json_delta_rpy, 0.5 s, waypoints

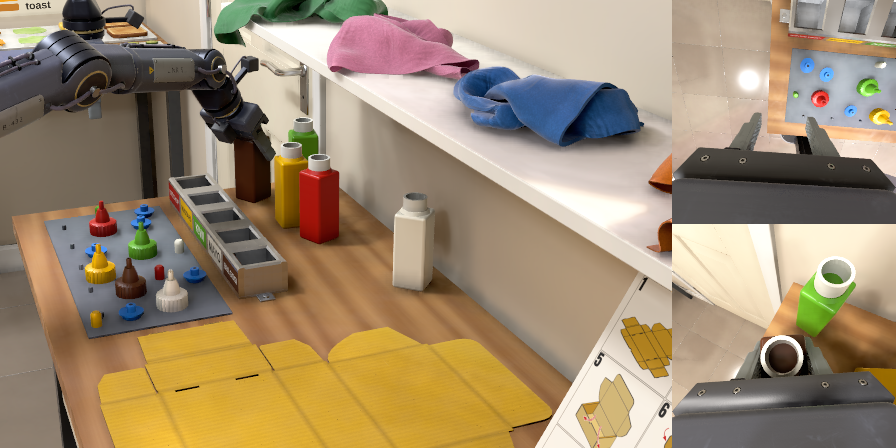R 712 221 91, 53 31 -79, 51 -86 0, 49. L 423 241 197, 0 0 -100, 0 -100 0, 60. Base. Camera 160 -1517 678, 35 86 -37, 93 -38 0

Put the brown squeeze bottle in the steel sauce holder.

{"right": {"position": {"x": -1.1, "y": -2.7, "z": 20.2}, "rotation": {"roll": 0.0, "pitch": 0.0, "yaw": -2.0}, "grip": 0.42}, "left": {"position": {"x": 0.0, "y": 0.1, "z": 0.0}}, "base": {"forward": -0.2, "left": 0.1, "turn_left": 0.0}}
